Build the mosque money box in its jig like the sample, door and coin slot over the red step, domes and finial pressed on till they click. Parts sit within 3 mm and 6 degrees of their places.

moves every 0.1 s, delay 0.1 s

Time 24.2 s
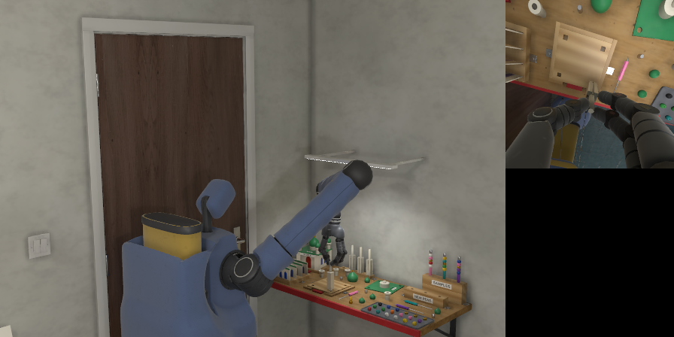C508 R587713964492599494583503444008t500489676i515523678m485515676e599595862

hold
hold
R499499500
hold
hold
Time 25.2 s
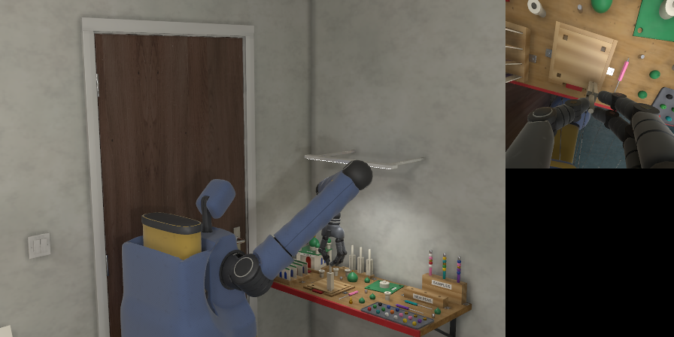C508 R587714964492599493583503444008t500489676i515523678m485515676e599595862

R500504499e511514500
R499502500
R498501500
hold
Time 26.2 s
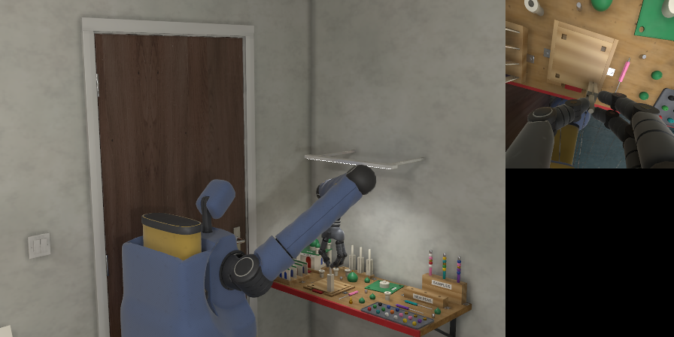C508 R587716964492599493583503444008t500489676i515523678m485515676e603600862

R499496500500501500500t500498500i500503500m500502500
R502493501500503500500t500497500i500504500m500503500
R506490502500507500500t500496500i500505500m500504500
R512492506500515500500t500490500i500503500m500506501
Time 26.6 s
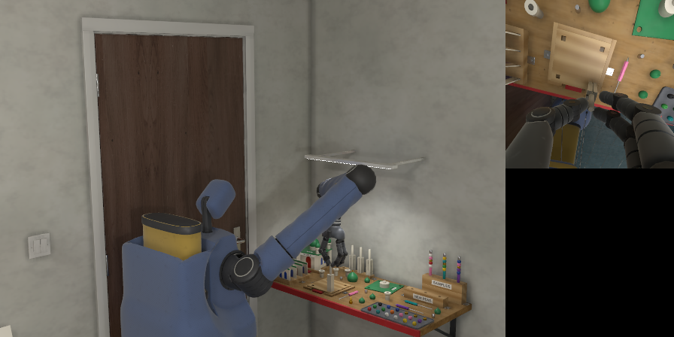C508 R588714964492599494581503441013t500486676i515526678m485517676e603600862

R518495510500522500500t500491500i500499500m500504501
R520497517499528500500i500496500
R519496522499532499500t500497500i500495500m500501501
R516496526500534499500m500501501
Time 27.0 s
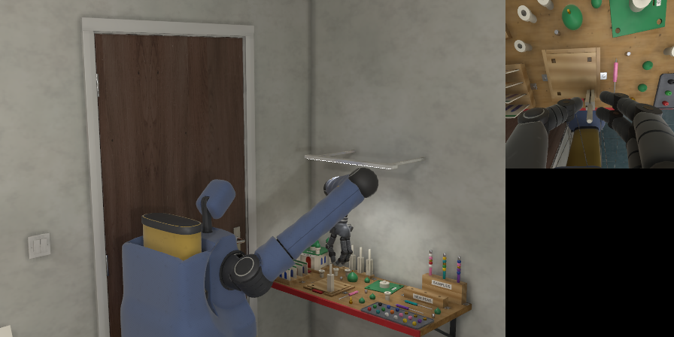C508 R596713969490599496556503417024t500477676i515525678m485522677e605603863

R514495527500534499500e505513516
R514496528500534500500e504513518
R514496529500534500500
R514497528500534500500
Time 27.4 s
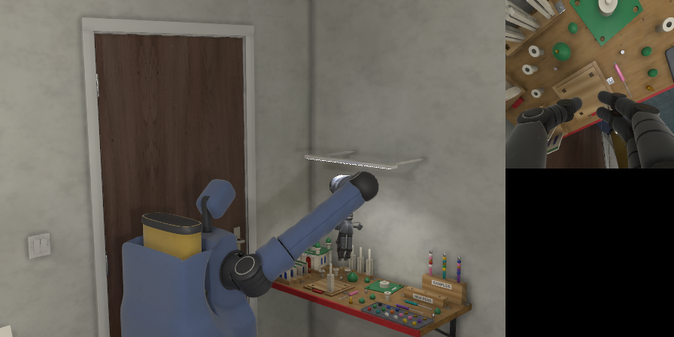C508 R603711981489599501509502400025t500476676i515523678m485523678e607608870

R514495528500534499500e502512518
R513496527500534499500e494502519
R513495528500534499500e493502519
R512496528500534500500e497509520
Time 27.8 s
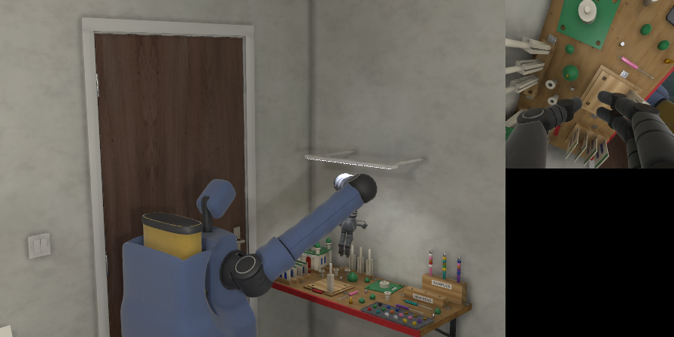C508 R610710993490599505459501409025t500476676i515523678m485523678e606611877

R511497529501534500500
R509499530501534499500
R507500530501534499500e491505525
R505500531500534500500e488504527
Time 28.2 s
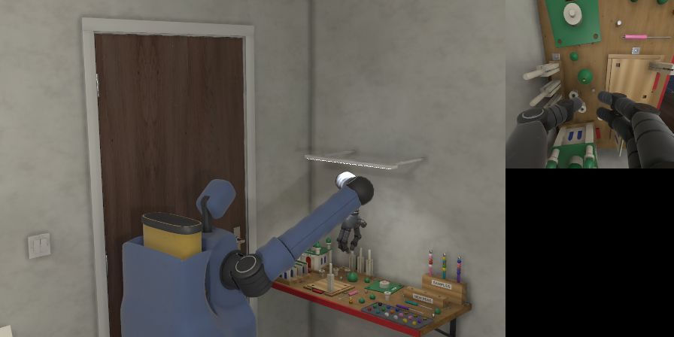C508 R615710999493599510420501440025t500476676i515523678m485523678e605615886

R504498531501534499500e491510529
R505500531501534499500e492514530
R506501531501534500500e485508531
R505500530501534500500e482507533
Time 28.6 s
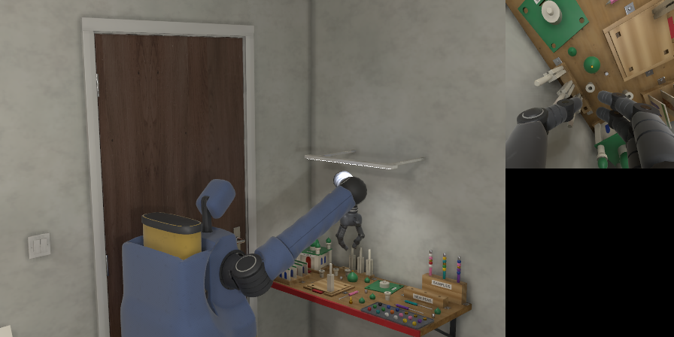C508 R618710999498599512401500486025t500476676i515523678m485523678e600618898

R504499529501534499500e483510533
R503498524501534499500e482507530
R503498518500534499500e483507526
R502497512501533499500e488508522
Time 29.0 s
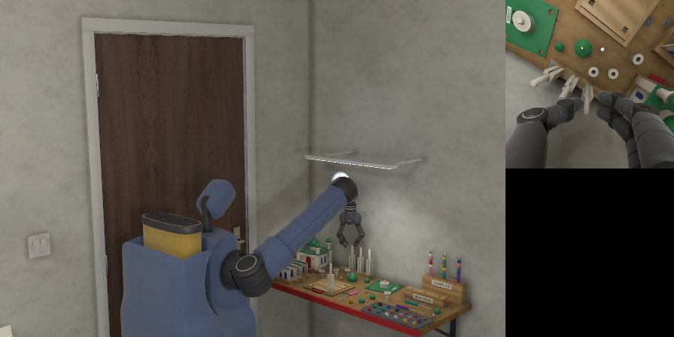C508 R620710999504599512406500535025t500476676i515523678m485523678e592620911

R501498508501531499500e487503518
R501501505500524499500e488504515
R500504504500517499500e493508513
R500511502500509499500
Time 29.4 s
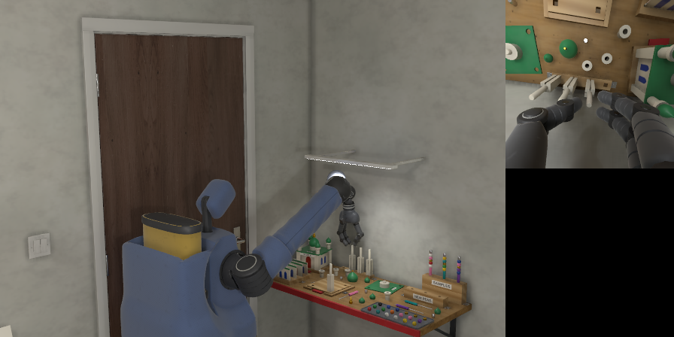C508 R621711999509599510428500569025t500476676i515523678m485523678e587620917

R499514500
R498509499
hold
hold
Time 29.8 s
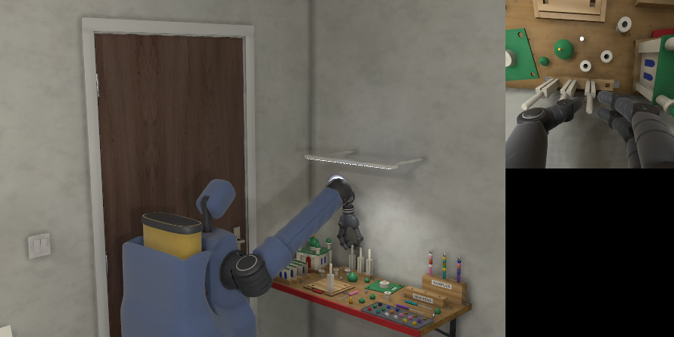C508 R622716999510599509432500573025t500476676i515523678m485523678e588623918

Rt500503501m500497501
R499499500t500505500m500494498
Rt500506499m500494498
Rt500507499m500494498
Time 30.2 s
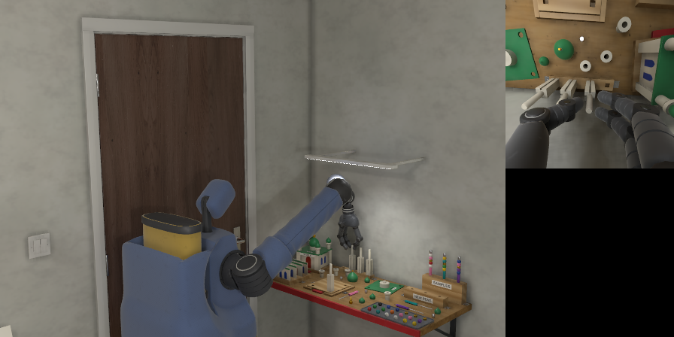C508 R622715999510599509431500573019t500479677i515523678m485519678e588623918

Rt500506499m500494498
Rt500506499m500494498
Rt500507498m500494498
Rm500494498
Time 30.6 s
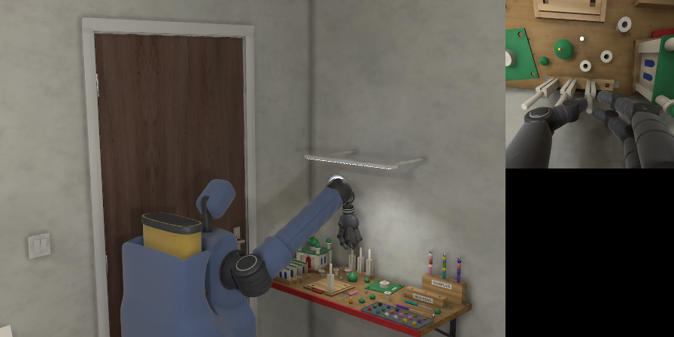C508 R622716999510599509431500573010t500486675i515523678m485514676e588623918

hold
Rm500494497
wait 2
R498495500
R498492500
R498488500
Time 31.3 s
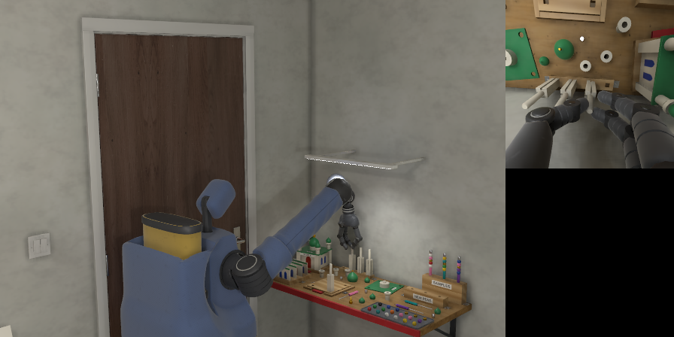C508 R622715999510599509431500573009t500487675i515523678m485513675e588623918

R499486499
R499487499
R498490500
R498494500
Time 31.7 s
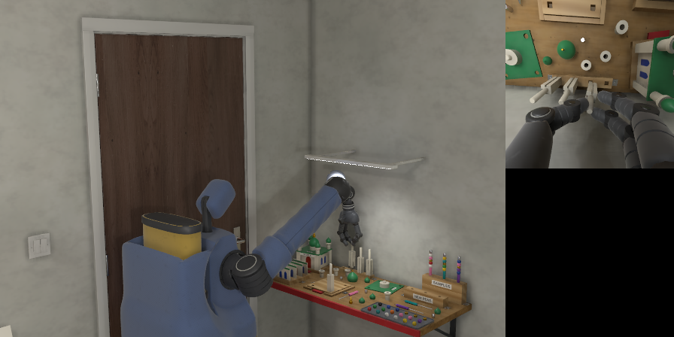C508 R622710999510599509431500573008t500487675i515523678m485513675e587621918

hold
R499499500
hold
R498498499
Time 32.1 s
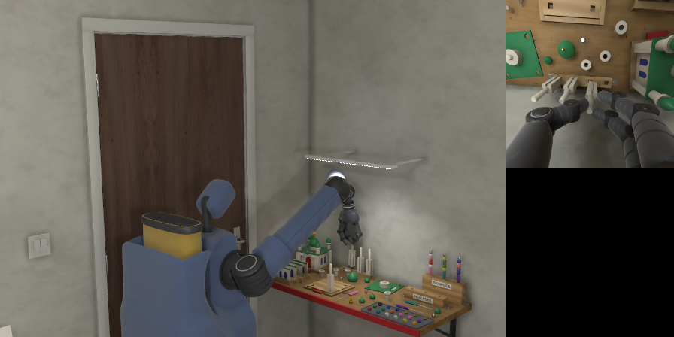C508 R622710999510599509431500573008t500487675i515523678m485513675e586621919

R494496496500497500500
R489495491500492500500
R481495482500485500500
R475497474500478500500e515484469
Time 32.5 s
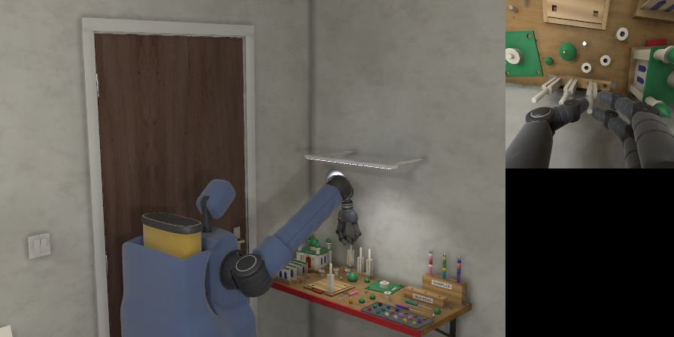C508 R619709999510599510426501567008t500487675i515523678m485513675e587619916

R471498469499473501500
R468498467499470501500
R466498466499468501500
R465498465499466500500
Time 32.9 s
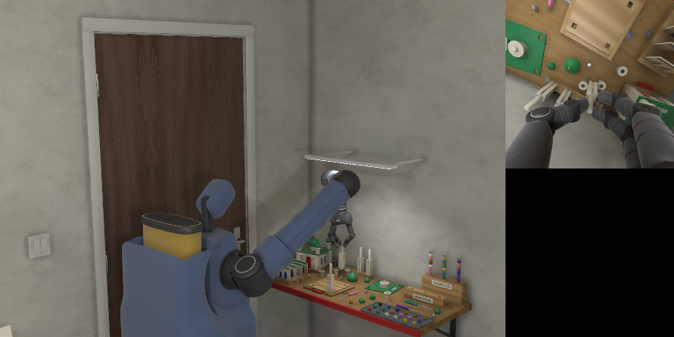C508 R607708999506599512405501533008t500487675i515523678m485513675e594611900

R466498465499467500500e507486470
R467498466498468501500e505486472
R467499467498468501500e504489475
R467501467499468500500e504491476
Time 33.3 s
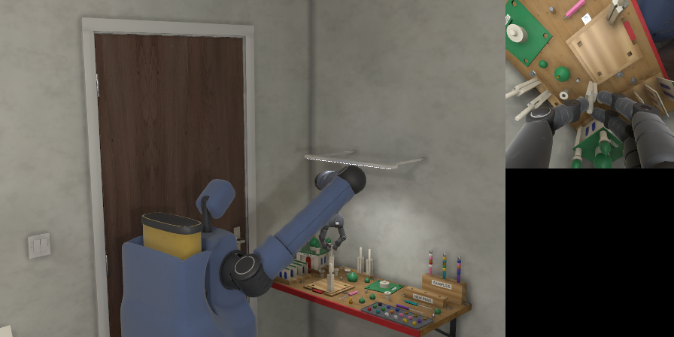C508 R593708999501599512401502485008t500487675i515523678m485513675e597604886

R468502467499468500500e503491476
R468501467499467500500e502490478
R468501468499468500500e501491480
R469500470499470501500e500492482
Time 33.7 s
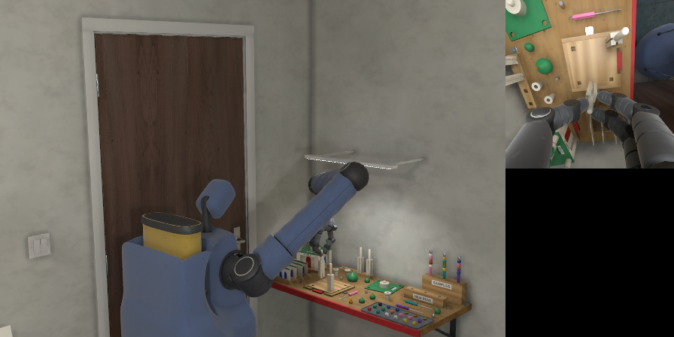C508 R579709990497599511419504442008t500487675i515523678m485513675e598599875

R475500476499475501500
R482501483499482500500
R490505491499491500500
R496507497
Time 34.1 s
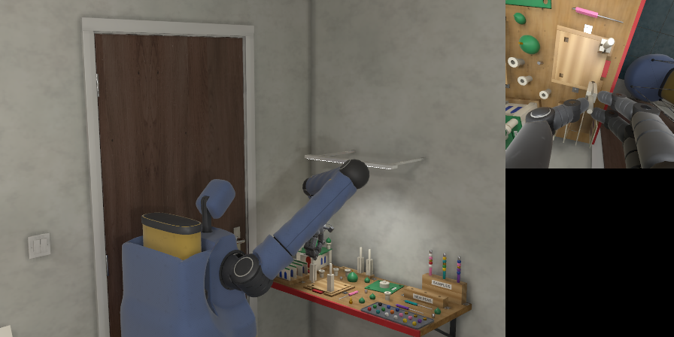C508 R570710981494599509442503419008t500487675i515523678m485513675e597595868

hold
R499501500
hold
R498498500500499500500
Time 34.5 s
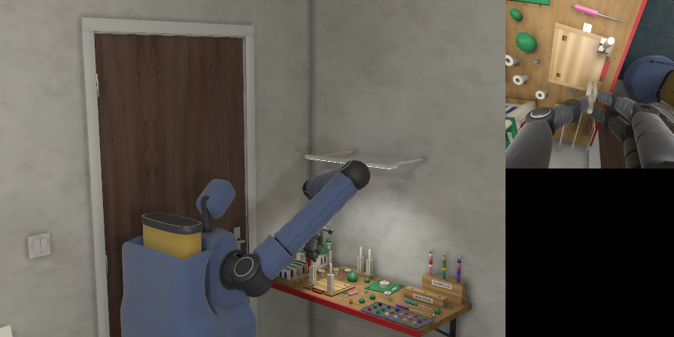C508 R570712981493599508442503418008t500487675i515523678m485513675e598596868

hold
R499499500500500500500
hold
hold
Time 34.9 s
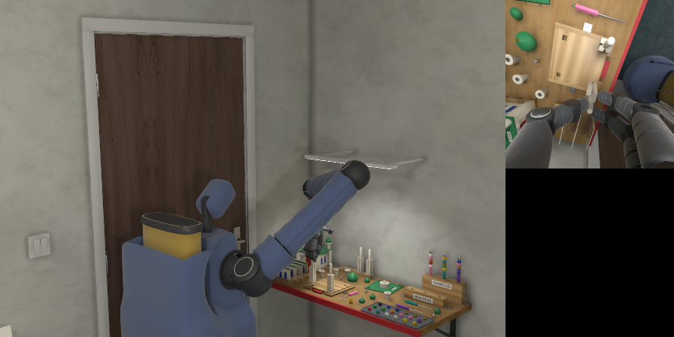C508 R570712981493599508443503418008t500487675i515523678m485513675e598596868

hold
R499499500
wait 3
R499500501
R499502501
R499503501
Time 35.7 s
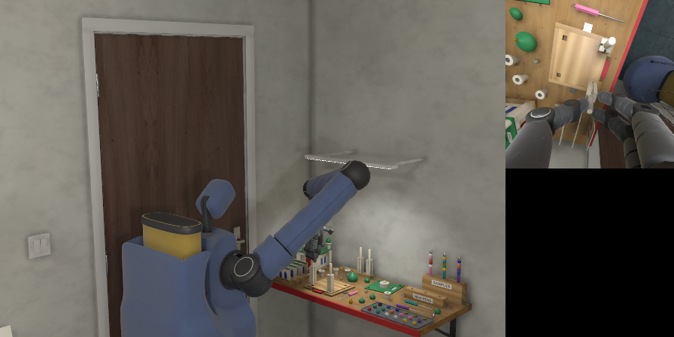C508 R570713981493599508443503418008t500487675i515523678m485513675e598597869

R499503501
R499502501
R499501500
R499501500
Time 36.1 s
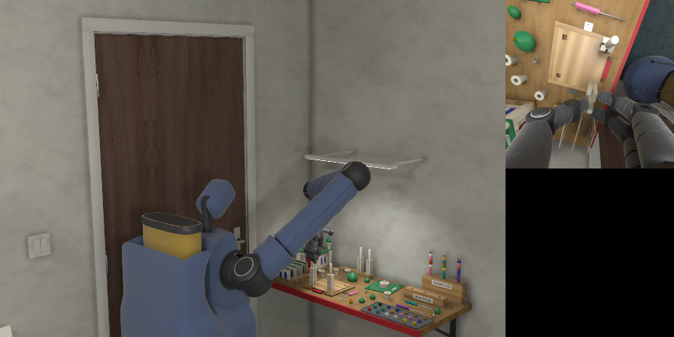C508 R570715981493599508443503418008t500487675i515523678m485513675e599598869

R499503500
R498504500
R498503500
R499502500
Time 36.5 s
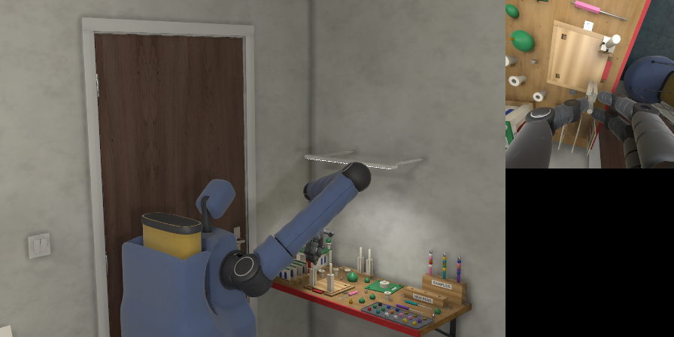C508 R570716981493599508443503418008t500487675i515523678m485513675e599598870

R499502500
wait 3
Rt500502499m500497499
R498499499t500501500m500499500
R498498499t500498500i500502500m500501500
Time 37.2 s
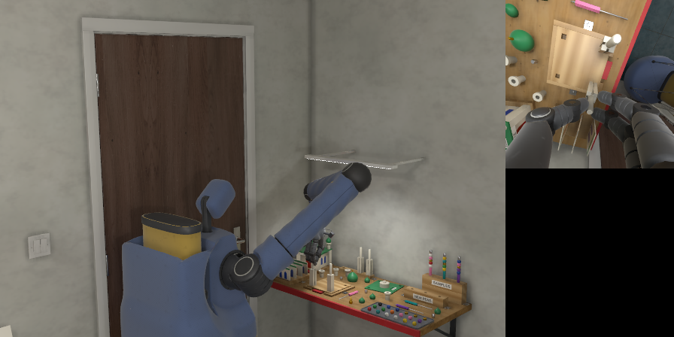C508 R570717981493599508443503418008t500487675i515523678m485513675e600599870

R499496500t500497500i500503500m500503500
R498491502500501500500t500496500i500505500m500504500
R497485504500503500500i500501500e495494500
R496478509500509500500t500494500i500498500m500503501e492492503
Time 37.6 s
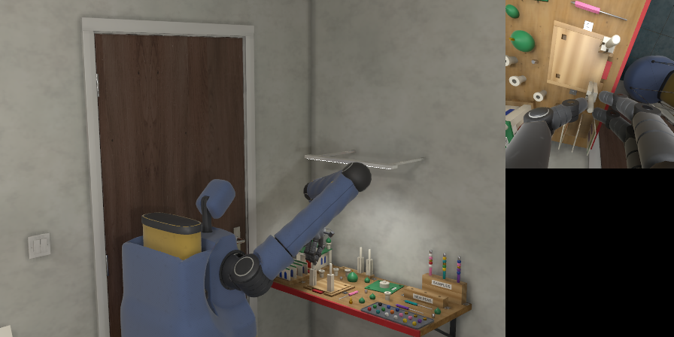C508 R570715982493599508442503418014t500484675i515525678m485516675e599598870

R498474514500515500500t500494501m500503502
R510481519500521500500t500494501m500504502
R525490522500527500500m500504502
R536498524500531500500i500499500
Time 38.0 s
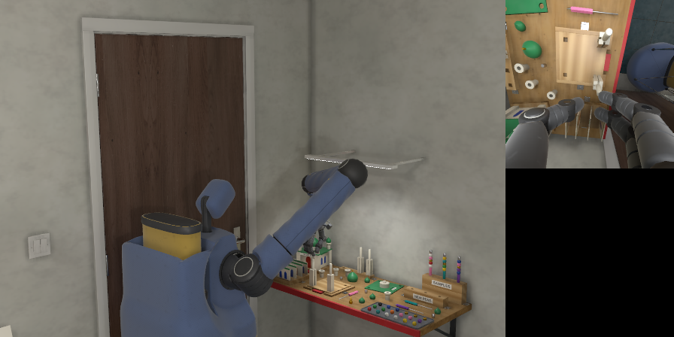C508 R571706987494599510427503432021t500478676i515524678m485520677e596596872

R541501524500532500500m500502501e505514516
R541503523501531500500e505514516
R539502522501530500500e504514517
R537502522501529499500
